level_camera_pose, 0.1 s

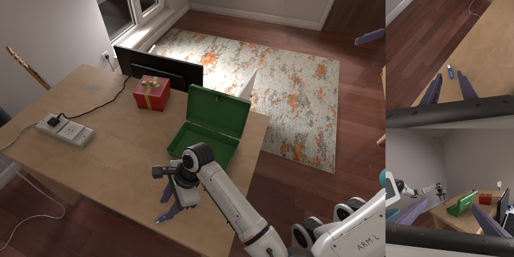R 597 391 657, -93 7 -36, -33 29 90, 128. L -98 681 237, -39 91 -15, -35 0 93, 44. Camera 766, -2 77 63, 100 3 0
R649598414407507464467529590128 L476670309461591485465500593044

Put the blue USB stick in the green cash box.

L474675309462591485465500593039
